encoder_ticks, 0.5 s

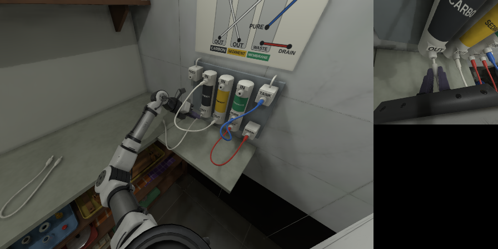R joints -30 65 60 93 -98 -78 -8, 769 -257 115, -5 -79 -61, -70 -41 58, 13. Torso joints 574. Base. Head -19 41. Camera 250 -27 554, 72 -24 -66, -32 -95 0
1702,2786,2732,3104,935,1157,1957,13,574,0,0,2048,1837,2515

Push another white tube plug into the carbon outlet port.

1721,2789,2729,3084,940,1168,1957,0,574,0,0,2048,1836,2516
